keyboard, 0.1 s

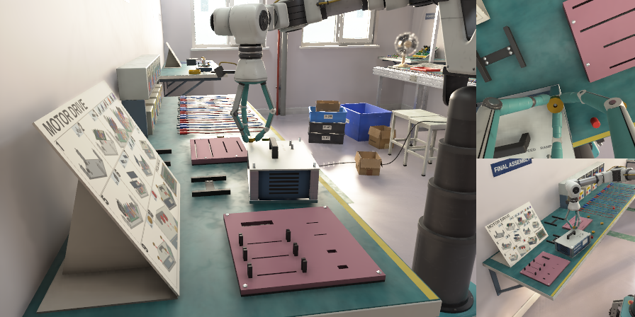R 30 264 959, 0 100 -1, 69 0 73, 19, tips 0 -16 198, 14 6 198, -12 10 198. Base. Camera 361, 0 32 95, 100 1 0

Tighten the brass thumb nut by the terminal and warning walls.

> e1 x15
